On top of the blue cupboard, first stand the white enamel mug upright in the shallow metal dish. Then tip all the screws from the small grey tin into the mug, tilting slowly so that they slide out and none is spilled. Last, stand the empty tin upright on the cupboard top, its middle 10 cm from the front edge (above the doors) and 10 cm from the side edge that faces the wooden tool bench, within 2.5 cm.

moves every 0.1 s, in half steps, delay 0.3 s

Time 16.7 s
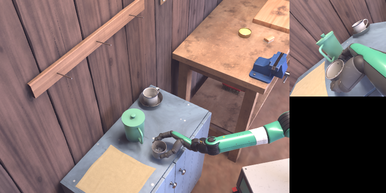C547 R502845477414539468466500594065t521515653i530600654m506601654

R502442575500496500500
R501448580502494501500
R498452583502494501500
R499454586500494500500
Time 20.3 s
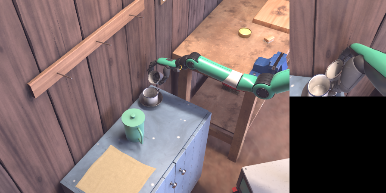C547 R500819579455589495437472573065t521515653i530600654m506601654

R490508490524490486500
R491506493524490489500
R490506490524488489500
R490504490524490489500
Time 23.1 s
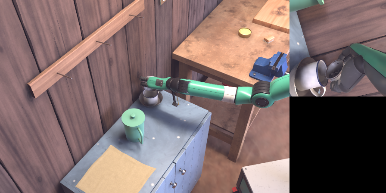C547 R492825570478568570407465505065t522515653i530600654m506600654

R501500496514496498500
R501502496512494497500
R499502494511494499500
R499502494513496500500
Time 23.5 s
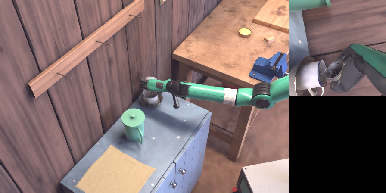C547 R492825569477561575406465499065t522515653i530600654m506600654

R499500494514496498500
R499502494512496497500
R501502493514494498500
R501500493516494500500
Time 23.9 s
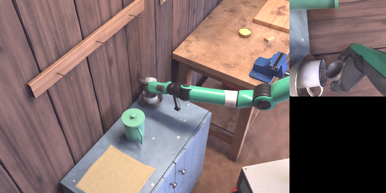C547 R492825568474554580406467492065t521515653i530600654m506600654

R501500493516494500500
R501500493517494498500
R501502493518494499500
R501502493518492499500
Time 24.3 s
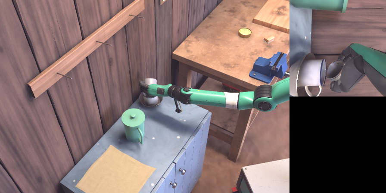C547 R491825567471545584406470485065t521515653i530600654m506600654

R502502491520492500500
R502500491520492500500
R501500493520492500500
R502500494520492500500
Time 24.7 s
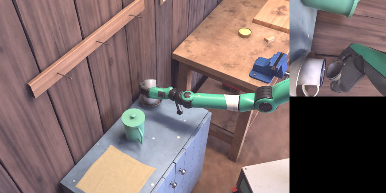C547 R491825566467534588407473476065t521515653i530600654m506600654

R502502494520492500500i499481498m501489499
R502504494520494500500
R501502496513496500500
hold
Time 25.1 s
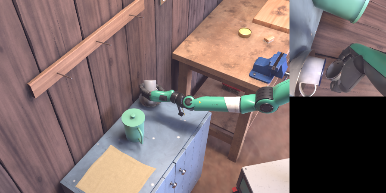C547 R491824564462520590409477466065t521515653i530600654m506600654

hold
R500498500
hold
R501498498
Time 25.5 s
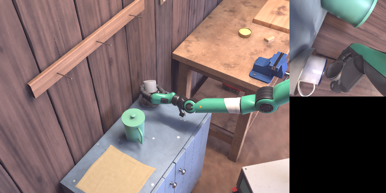C547 R492825563459512590410480462065t522515653i530600655m506601655

R503490492
R510482485
R517482475494502501500
R523484467489504501500
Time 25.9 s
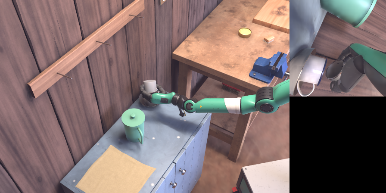C547 R492824563459512590410480462065t522515653i530600655m506601655

R524488466486504499500
R521492473483504499500
R516494482480504500500
R517496485477504500500
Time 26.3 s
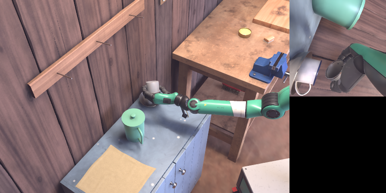C547 R496821557460517590409478464065t522515653i530600655m506601655

R518496486473504499500
R517498488470504499500
R516496490467504500500
R517498491464502500500
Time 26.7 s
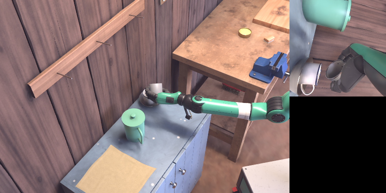C547 R500820553463532587408473471065t522515653i530600655m506601655

R519500492463502499500
R519502492463504499500
R518502494464504500500
R519502495463502502500
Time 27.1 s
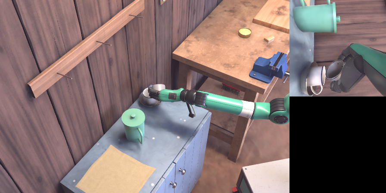C547 R504821550465554577408467481065t522515653i530600655m506601655

R520502498463502502500
R520504498463504502500
R520504498464504500500
R520506500464504500500
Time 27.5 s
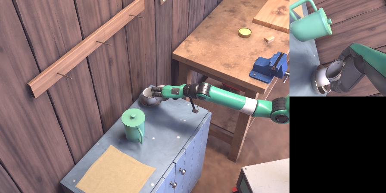C547 R508822548466573560407463492065t522515653i530600655m506601655

R518506499463504502500
R520506500463504502500
R519506502463502502500
R519508502463502502500
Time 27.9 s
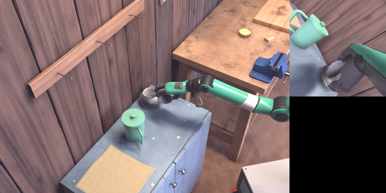C547 R513824547467586539408462505065t521515653i530600655m506601655

R519510502463504502500
R520510500465504503500
R520510503465504503500
R520510503463504504500
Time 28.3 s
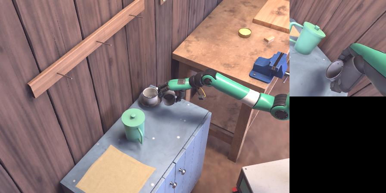C547 R517826546466593514408464518065t521515653i530600655m506601655

R519512502463502504500
R519514502462502503500
R519514502463502502500
R520514503465504503500
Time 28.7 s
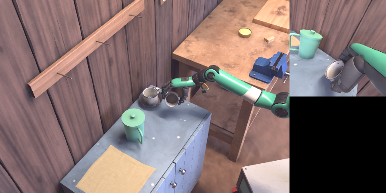C547 R521828545464593489410468530065t521515653i530600655m506601655

R520514503465504506500
R520516500463502504500
R518516499463502504500
R519516502463502504500
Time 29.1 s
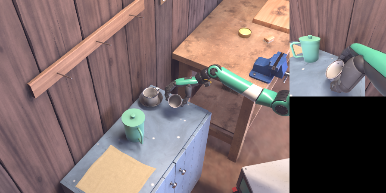C547 R526831544461585464411476540065t521515653i530600655m506601655

R520518500465502506500
R520518500465502506500
R520520498463500504500
R521522499463500504500
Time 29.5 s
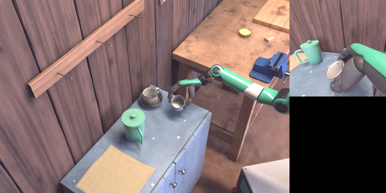C547 R530834544458570443413485547065t521515653i530600655m506601655

R528530497466500504500
R533538493469500504500
R526540493478500503500
R515540497
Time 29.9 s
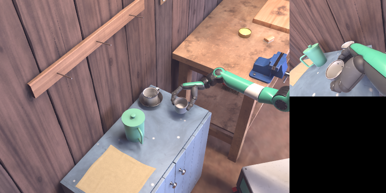C547 R534838542455551426413495550065t521515653i530600655m506601655

R506532499497500500500
R501522498
R500512500
hold
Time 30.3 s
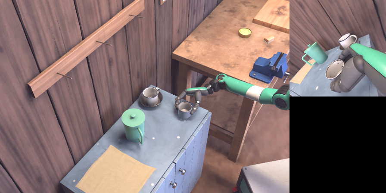C547 R539846541454539420413500550065t521515653i530600655m506601655

hold
Rt502528496i499482498
Rt501513499i499492499m500495499
Rt500499500i500501500m500501500
hold
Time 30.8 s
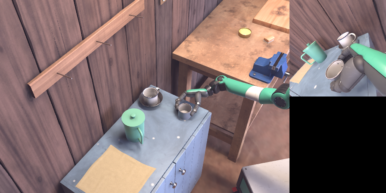C547 R539848541454539420413500550065t522515653i530600655m506601655

Rt500499500i500501500m500502500
Rt500499500i500502500m500502500
Rt500497500i500504500m500504500
Rt500493500i500508500m500507500
Rt500495500i500505500m500505500
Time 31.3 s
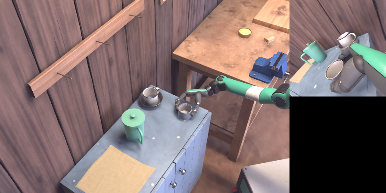C547 R539849541454539420413500550070t522512653i530603655m506603655

hold
Rt500499500i500501500m500501500
R503492505t500494500i500506500m500507500
R507482513t500489500i500511500m500511500
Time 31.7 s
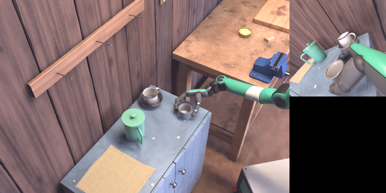C547 R539849541454539420413500550082t522507653i530609655m506609655

R515464527
R522444537
R522426537
R520412533
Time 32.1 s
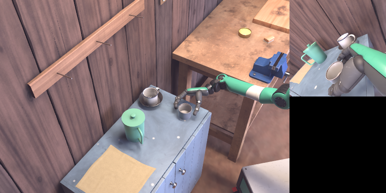C547 R540846543454539420413501550099t522498653i530618655m506618655

R516410528
R514418524
R511438519
R506458512
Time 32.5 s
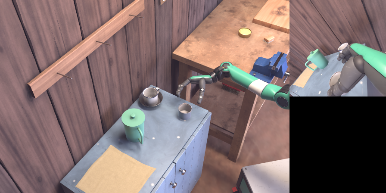C547 R545828551454540421414500551104t522495653i530620655m506620655

R502478507
hold
R500498500
hold
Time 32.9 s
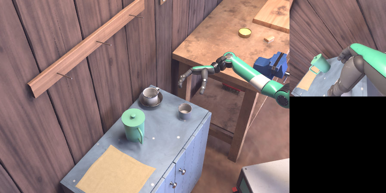C547 R547816555454540421414500550104t522495653i530620655m506620655

hold
hold
hold
hold
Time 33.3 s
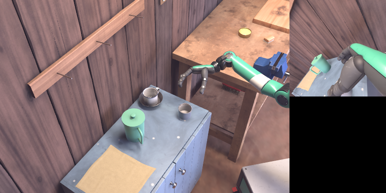C547 R547816555454539420413500550104t522495653i530620655m506620655

hold
hold
hold
hold
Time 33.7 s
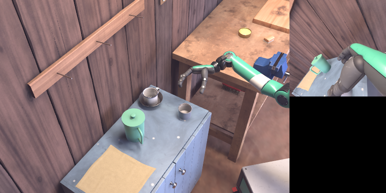C547 R547816555454539420413500550104t522495653i530620655m506620655

done
